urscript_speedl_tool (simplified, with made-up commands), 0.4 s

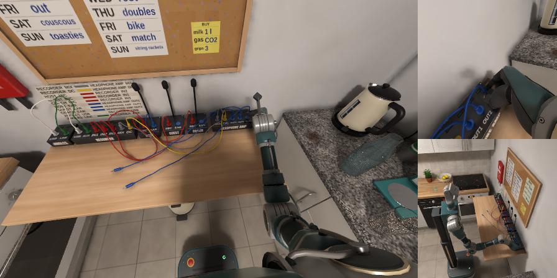R 204 527 586, -43 60 67, 87 8 49, 0, tips 14 37 124, 16 57 125, 7 45 63, -10 43 56, -22 42 51. Base. Head -7 52. Camera 1528, 0 78 62, 100 0 0

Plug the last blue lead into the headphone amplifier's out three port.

speedl(in_tool([0.004, -0.003, -0.010, -0.02, -0.07, -0.02]), a=5)
rq_move(255)
set_thumb([-0.007, -0.039, 0.025])
set_index([-0.010, 0.040, 0.025])
set_middle([0.000, 0.000, 0.000])
set_ring([0.000, 0.000, 0.000])
set_little([-0.001, 0.000, -0.003])
set_base([0.000, 0.000, 0.000])
set_head([0.00, 0.00])
